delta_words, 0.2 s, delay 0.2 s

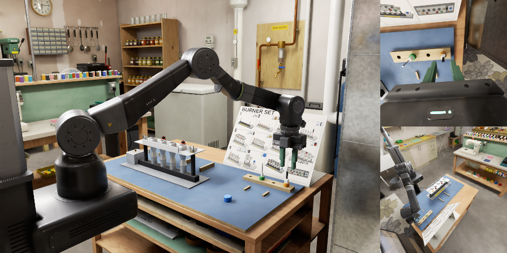R 356 412 1123, 0 100 0, 75 0 -66, 32. Base. Camera 524, 0 22 97, 100 2 0

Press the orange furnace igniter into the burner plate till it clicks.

R left 1 down 4 away 1 tipaway 0
